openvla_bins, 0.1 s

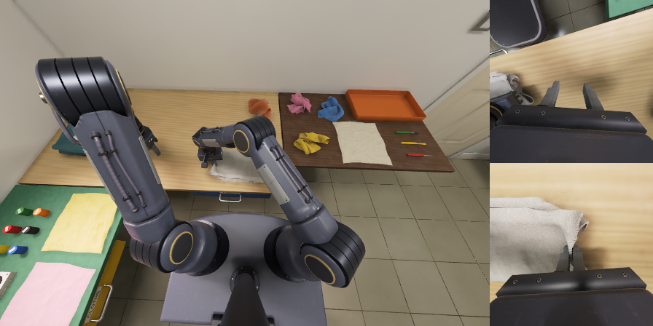R -158 4 877, 6 49 87, -100 5 4, 6. L -404 -53 723, 0 49 87, -92 -33 19, 46. Base. Head 3 60. Camera 1544, 0 -49 -87

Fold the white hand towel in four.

130 126 125 127 126 129 12 128 128 128 128 128 128 107 128 128 128 128 128
